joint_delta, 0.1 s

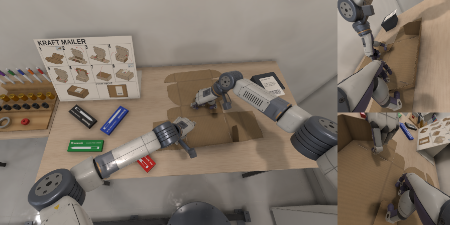R joints 66 7 -77 41 89 -62 -56, 644 -20 7, -3 -18 -98, 13 97 -18, 34, tips 15 13 109, 15 81 110, 6 43 74, -10 40 66, -22 39 60. L joints 53 44 -79 108 45 -49 24, 502 92 29, 1 1 -100, -71 70 0, 34, tips 15 -13 110, 15 -81 110, 6 -43 74, -10 -40 66, -21 -39 60. Torso joints 723. Base. Camera 252 166 728, 47 -1 -88, -5 -100 -2

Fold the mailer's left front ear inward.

R498492498484499501494504t501500500i498507502m500499500r500500501l501500501 L524487485472569520417499t500500499i500500501m500500500r500500501l501500500 B500500500
